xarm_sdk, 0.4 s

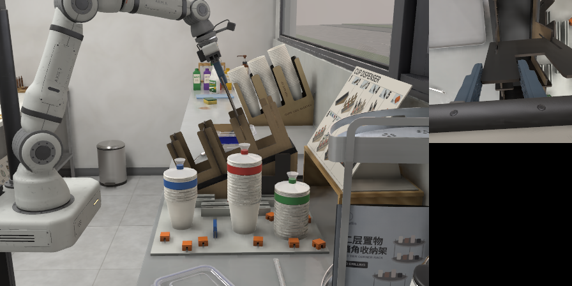R 559 300 369, 37 1 -93, 5 -100 0, 45. Camera 602 -1214 573, -5 96 -26, 100 5 -1
arm.set_servo_cartesian([558.8, 299.9, 369.3, 179.8, -21.8, 2.8])
arm.set_gripper_position(349)

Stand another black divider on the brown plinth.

arm.set_servo_cartesian([577.9, 300.5, 321.0, 179.8, -21.9, 2.8])
arm.set_gripper_position(276)
